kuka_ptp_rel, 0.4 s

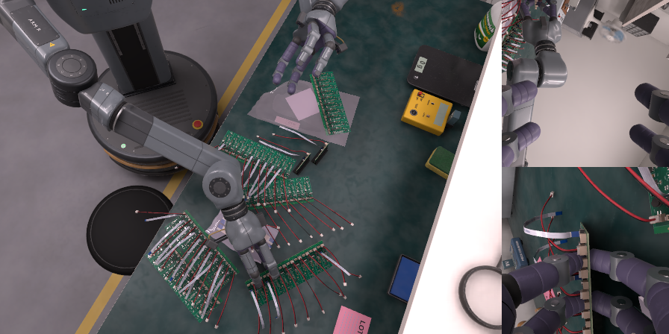R joints 81 -16 -106 31 48 -41 -111, 947 190 37, 80 13 -59, -59 -7 -81, 0, tips 22 -7 175, 22 9 175, -22 10 174, -22 -6 175. L joints 65 118 -83 126 25 37 -94, 570 390 276, 76 -65 -3, 30 31 90, 90, tips 22 55 176, 22 -55 176, -22 -54 176, -22 55 176. Torso joints 440. Camera 1043 115 1006, -36 13 -92, 32 95 1

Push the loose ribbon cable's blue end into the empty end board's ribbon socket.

R: PTP_REL {A1 0.09, A2 -0.62, A3 0.18, A4 -1.04, A5 0.63, A6 0.09, A7 -0.85}
R: GRIP(6.1)
R: SET_thumb({thumb_x -0.1, thumb_y -17.2, thumb_z 5.0})
R: SET_index({index_x 0.0, index_y 22.2, index_z 8.3})
R: SET_middle({middle_x 0.0, middle_y 22.5, middle_z 8.4})
R: SET_ring({ring_x 0.0, ring_y -21.6, ring_z 8.7})
L: GRIP(90.6)
